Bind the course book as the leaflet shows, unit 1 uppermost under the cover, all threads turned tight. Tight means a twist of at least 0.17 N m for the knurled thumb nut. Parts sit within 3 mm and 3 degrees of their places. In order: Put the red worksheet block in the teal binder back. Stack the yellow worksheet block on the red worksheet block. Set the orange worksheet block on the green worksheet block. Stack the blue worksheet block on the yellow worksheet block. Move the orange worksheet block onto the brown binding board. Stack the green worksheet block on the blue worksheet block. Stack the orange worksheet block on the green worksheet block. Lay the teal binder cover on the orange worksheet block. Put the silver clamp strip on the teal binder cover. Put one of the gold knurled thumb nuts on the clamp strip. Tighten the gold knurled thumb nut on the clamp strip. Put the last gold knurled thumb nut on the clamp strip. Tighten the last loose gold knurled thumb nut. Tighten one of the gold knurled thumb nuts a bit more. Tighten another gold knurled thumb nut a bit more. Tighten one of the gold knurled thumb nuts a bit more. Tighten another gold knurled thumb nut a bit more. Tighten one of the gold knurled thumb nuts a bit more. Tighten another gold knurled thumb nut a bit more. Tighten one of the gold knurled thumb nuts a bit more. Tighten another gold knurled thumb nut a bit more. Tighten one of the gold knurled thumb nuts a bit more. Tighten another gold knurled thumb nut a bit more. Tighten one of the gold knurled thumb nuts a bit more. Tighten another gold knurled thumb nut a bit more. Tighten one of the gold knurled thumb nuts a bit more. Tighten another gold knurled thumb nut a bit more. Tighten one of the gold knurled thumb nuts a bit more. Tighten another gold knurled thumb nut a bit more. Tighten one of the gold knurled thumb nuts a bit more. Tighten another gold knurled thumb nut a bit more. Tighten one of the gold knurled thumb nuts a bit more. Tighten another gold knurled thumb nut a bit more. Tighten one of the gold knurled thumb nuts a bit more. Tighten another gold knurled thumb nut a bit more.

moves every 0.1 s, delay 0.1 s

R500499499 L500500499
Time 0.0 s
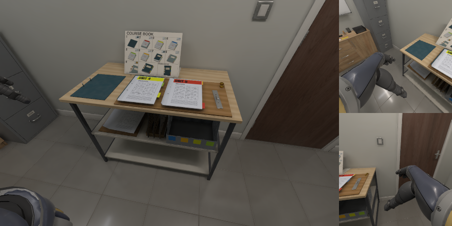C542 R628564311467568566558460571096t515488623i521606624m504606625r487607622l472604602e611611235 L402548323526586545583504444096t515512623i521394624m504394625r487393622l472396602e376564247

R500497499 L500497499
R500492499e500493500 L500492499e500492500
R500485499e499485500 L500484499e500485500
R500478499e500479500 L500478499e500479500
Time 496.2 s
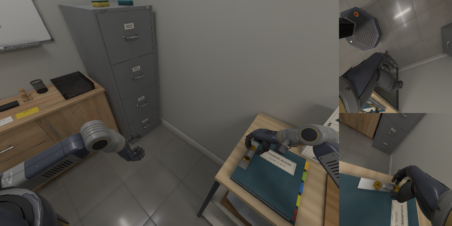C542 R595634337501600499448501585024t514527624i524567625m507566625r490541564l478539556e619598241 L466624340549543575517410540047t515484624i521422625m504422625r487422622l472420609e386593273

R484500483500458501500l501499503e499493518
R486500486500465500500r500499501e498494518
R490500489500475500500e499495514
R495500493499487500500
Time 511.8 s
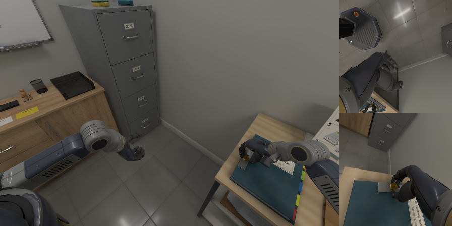C542 R586638328500600500466500594023t508528623i526565625m506568626r490543556l478542551e618603232 L467624340549543575517410540047t515484624i521422625m504422625r487422622l472420609e386593273

R499497499
R500492499
R504489504500496500500m500498500
R510489511500490500500t503499500i499501500r500500503l500500502
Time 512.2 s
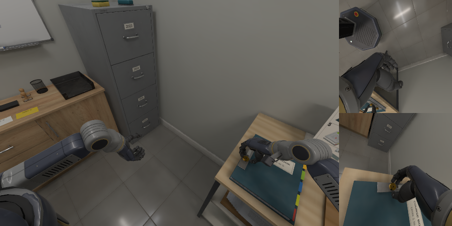C542 R586636329500600500466500594024t508528623i526565625m506569626r490543556l478542551e618602232 L467624340549543575517410540047t515484624i521422625m504422625r487422622l472420609e386593273

R518492519500484500500t505499501r500499504l501498505
R525497527500478500500t505499501r500496505l501496504
R525499527501477500500r500498505l501498504
R520499522501482500500t502500500i499501500r500501504l500500503
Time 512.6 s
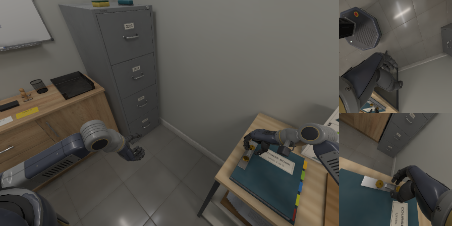C542 R595634338500600499442500582025t513527624i525566625m506567626r490540561l479539556e620597241 L467624340549543575517410540047t515484624i521422625m504422625r487422622l472420609e386593273

R512499513501489500500r500501503l500501503e499489520
R505499504t501500500r500500502l500500502e500494509
R501500499500499499500
Rr500499501
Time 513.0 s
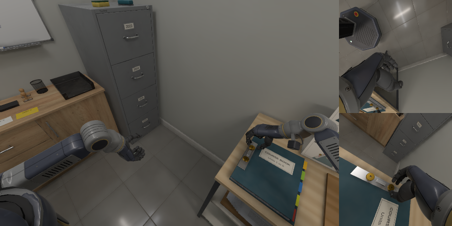C542 R599634343499600500431500573025t514527624i524567625m506567626r490541565l478539559e620593250 L467624340549543575517410540047t515484624i521422625m504422625r487422622l472420609e386593272

hold
R500502500501497500500r500500501
R500506500501492500500
R499508500500491500500
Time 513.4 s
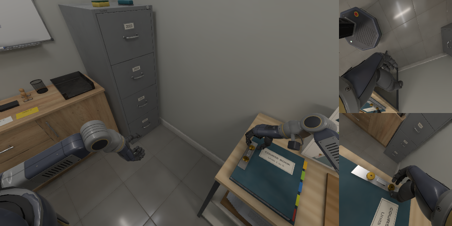C542 R599636343500600500427500568025t515527624i524567625m506567626r490540566l478539559e619593251 L467624340549543575517410540047t515484624i521422625m504422625r487422622l472420609e386593273

R499508499
R500506499
R500503498500500500500
hold
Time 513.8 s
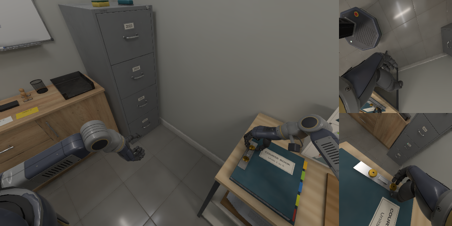C542 R599638343500600500424500565025t515527624i524567625m506567626r490540566l478539559e618594252 L466624340549543575517410540047t515484624i521422625m504422625r487422622l472420609e386593272

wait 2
R500499500t500505500i500493501m500494500
Ri500491501
Rt500505500i500495500m500494500
Rt501507498i499496498m500497498
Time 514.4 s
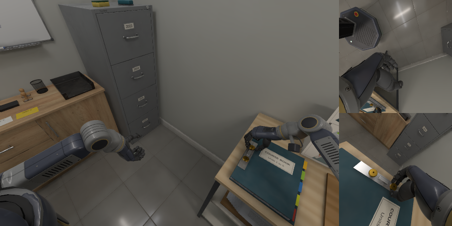C542 R599638343500600500424500565019t515528625i524563627m506563626r490540566l478539559e618594253 L467624340549543575517410540047t515484624i521422625m504422625r487422622l472420609e386593272

Rt502521493i498491496m500491495r500500497l501500498
Rt504532487i497485494m500486493
Rt504533486i497483494m500485493r500500497l501500497
Rt503533485i497482493m499484492r500500497
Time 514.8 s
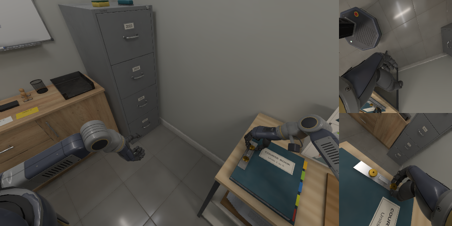C542 R599638343500600500424500565017t516531624i524562626m506562625r490540564l479539558e618594252 L466624340549543575517410540047t515484624i521422625m504422625r487422622l472420609e386593272

Rt503533485l501500498
Rr500500497l500500498
Rt502531486m500485493r500500497l500500498
hold
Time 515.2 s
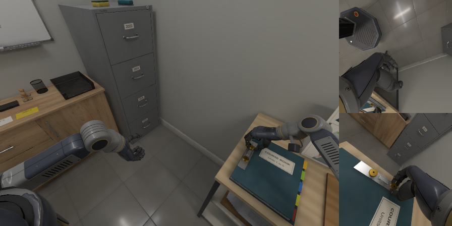C542 R599638343500600500424500565016t516532624i523563626m505562625r490540561l479539555e618594252 L466624340549543575517410540047t515484624i521422625m504422625r487422622l472420609e386593272

R500499499500510500500t502530487i498483494m500486494r500501497l500501498
R500500499500530499500t502529488m500487494e504505479
R499500499500543499500t502528488i498484494l500501498e499516474
R499500499501547500500t505527489i497486494r500501499l500501499e486533482
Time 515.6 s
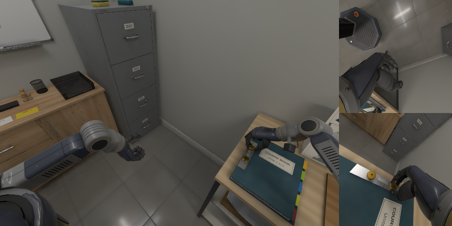C542 R599639343501600500446501584015t512532624i524561625m506563625r490541557l479540552e619598245 L467624340549543575517410540047t515484624i521422625m504422625r487422622l472420609e386593272

R500500500501546501500t509526490i497488495l500501499e477539492
R502499500500531500500t513525490i497490496m499484493r499501499
R502499500500513499500t516525490r499501499
Rt517525490
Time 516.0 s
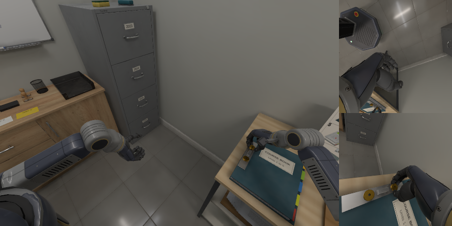C542 R599639343500600500496500600013t505533622i524559624m506564625r490542556l478541551e613608243 L467624340549543575517410540047t515484624i521422625m504422625r487422622l472420609e386593273

Rt518526490i497489496r500501499
Rt514522492i497488496m500489495
Rt505510497i499494498m500496498
Rt498500500i500499500m500501501r500499500
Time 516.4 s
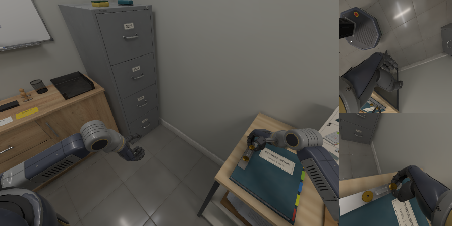C542 R599639343500600501497499600014t508533623i524562625m506561625r490543556l478542551e612608243 L466624340549543575517410540047t515484624i521422625m504422625r487422622l472420609e386593272

Rt498498500i500501500m500502500
Rt499497500i500502500m500503500
Rt501497500i500503500m500504500
Rm500503500
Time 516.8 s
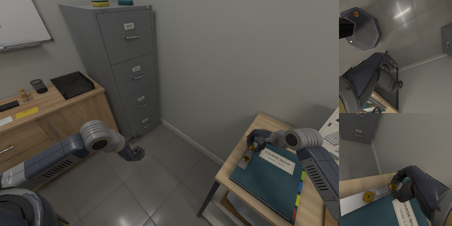C542 R599639343500600500497500600019t506530623i525564625m505564625r490542556l478542551e613608243 L467624340549543575517410540047t515484624i521422625m504422625r487422622l472420609e386593273

Rt501498500m500501500r500500501l500500501
Rt504498501r500499502l500499504
R500496499t506499501i499501500r500499506l500499503
R500491498500499500500t506499501m501500500r500499504l501498505
R496488495500491500500t504500500l501500503
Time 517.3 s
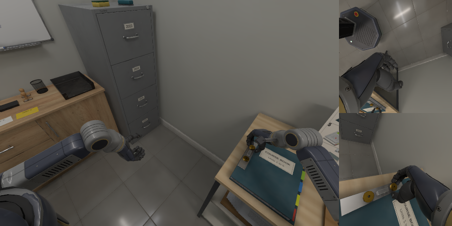C542 R599638343500600500497500600024t510527624i524566625m505566625r490541559l478541554e613608243 L467624340549543575517410540047t515484624i521422625m504422625r487422622l472420609e386593273

R492488490500482500500t503500500r500501504l500500503
R487492484500470500500l500500502
R482497480500460500500
R480500478500455500500r500500502
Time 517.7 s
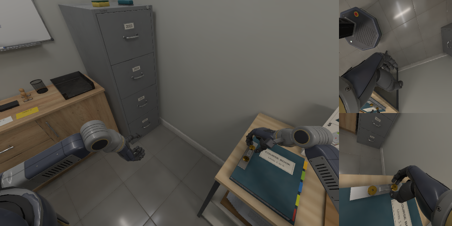C542 R595634338501600500463500593024t515527624i524566625m506566625r490541564l478540558e615605242 L467624340549543575517410540047t515484624i521422625m504422625r487422622l472420609e386593273

R480500477500455500500l501500501
R483500481499462501500r500499501e503491511
R487500486499472501500e503492511
R493500492500484500500l500499501e501496507
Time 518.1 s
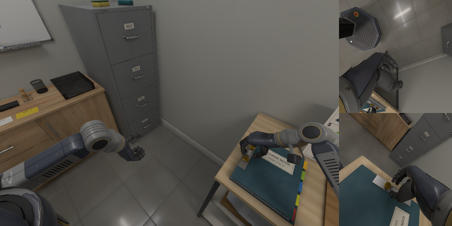C542 R588634331500600501420500560025t515527624i524566625m506566625r490541566l479540559e616603244 L467624340549543575517410540047t515484624i521422625m504422625r487422622l472420609e386593273

R497500496500494500500
hold
hold
R499504500499495500500
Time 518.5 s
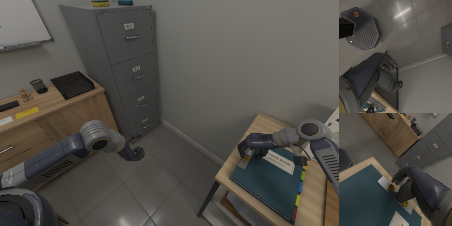C542 R586634329500600501412500547025t515527624i524566625m506566625r490540566l479539560e616602245 L467624340549543575517410540047t515484624i521422625m504422625r487422622l472420609e386593273

R500509500499491500500
R500510500500493500500
R500508499500497500500
R500504499500499500500
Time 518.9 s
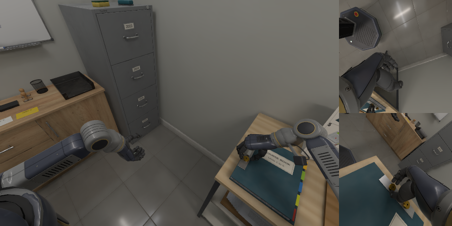C542 R586638329500600500408500539025t515527624i524566625m506566625r490540566l479539560e615603247 L467624340549543575517410540047t515484624i521422625m504422625r487422622l472420609e386593272

hold
hold
Rt500503500i500496500m500496500
Rt500509500i500495500
Rt500504500i500495500m500495500
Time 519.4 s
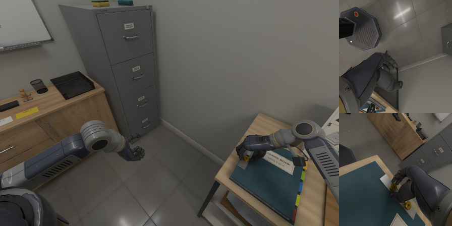C542 R586638329500600500408500538023t515527624i524566625m506565625r490540566l479539560e615603248 L467624340549543575517410540047t515484624i521422625m504422625r487422622l472420609e386593273

Rt501500500i500499500m500499500
Rt502513496i499493498m499493497r500500499l500501498
Rt503527490i498487495m499488494r500500497l501500497
Rt504535484i497483493m499484492l501500497
Rr500500497l501501497
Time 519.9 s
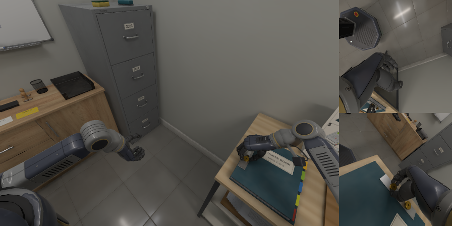C542 R586638329500600500408500538017t515530624i524562625m506562625r490540565l479539558e615603248 L467624340549543575517410540047t515484624i521422625m504422625r487422622l472420609e386593273

Rt505534484i497483493m499483492r500500497l501501497
R499499499t506533485i497482493r500500497
Rr500500497l500500498
hold
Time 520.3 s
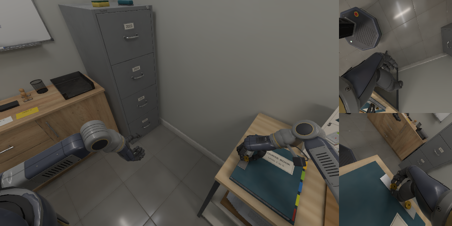C542 R586638329500600500408500538015t514532624i524562625m504561624r490540561l479540555e615603248 L466624340549543575517410540047t515484624i521422625m504422625r487422622l472420609e386593273

R499499499500504500500t505532486i496483494m501486494r500501497l500500498
R499500499500523500500t505531487m501487494l500501498
R499500498500544500500t505530487i497483494e495518467
R499500498500553500500t507529488i497483494m501487494r499501499l500501499
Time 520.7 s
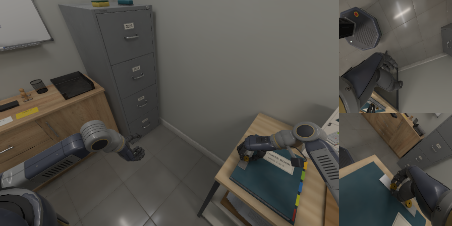C542 R586638329500600499419500559015t511532623i523562625m505561625r490541557l479541552e614607240 L466624340549543575517410540047t515484624i521422625m504422625r487422622l472420609e386593272

R499500499501551500500t510527489i498485494m501487494l500501499
R500500500501533500500t512526490i497487495r500501499
R501500500500513500500t515525491i497489496r500501499
Rt517524491
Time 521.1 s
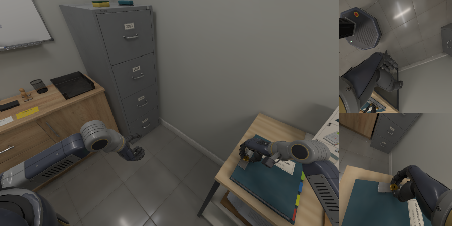C542 R586638329499600500466500594013t505533622i525559625m507563625r490542556l478542551e610613233 L467624340550543575517410540047t515484624i521422625m504422625r487422622l472420609e386593273

Rt518524492r500501499
Rt514520494i498489496m499489496
Rt504509498i499494498m500497499
Rt497500500i500499500m500502501r500499500
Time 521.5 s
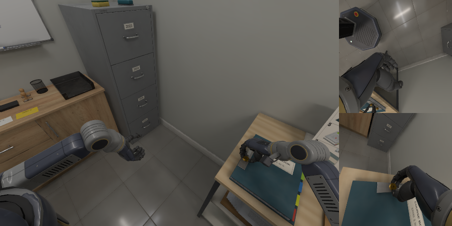C542 R586638329500600500467500594014t509532623i524562626m506560624r490543556l478542551e610613233 L466624340549543575517410540047t515484624i521422625m504422625r487422622l472420609e386593273

Rt498499499i500501499m500504500
Rt499497499i500502499m500504500
Rt500496500i500503500m500505500
Rt504489501i500511500m500511500r500499502l500499503
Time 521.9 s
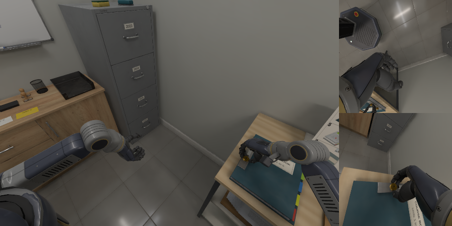C542 R586639329500600500467500594020t506530622i525564625m506565625r490542556l478542551e610613233 L467624340549543575517410540047t515484624i521422625m504422625r487422622l472420609e386593273

Rt506489501i499511500r500499506
Rt507492501m500506500r500499505l501498506
hold
Rt503499500r500501504l500500503
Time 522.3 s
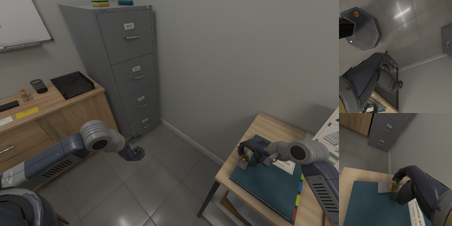C542 R586639329500600500467500594041t512519624i524575625m506575625r490540561l479540556e610613233 L467624340549543575517410540047t515484624i521422625m504422625r487422622l472420609e386593273

R500496499t502500500l500500502
R500492499r500500502l500500502
R499485498501500500500r500500502
R499478497502500500500r500499501
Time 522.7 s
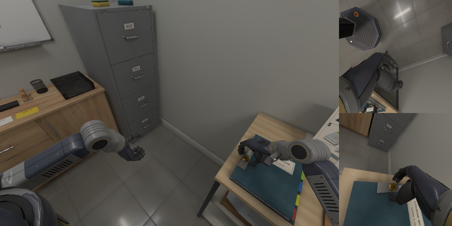C542 R586636329500600500467500594042t515518624i524575625m506575625r490541564l479540559e611612234 L467624340549543575517410540047t515484624i521422625m504422625r487422622l472420609e386593273

R496473488507499503500r500499501l500499501e501499488
R492471478513497505500
R488470468518496508500
R485469463521496509500
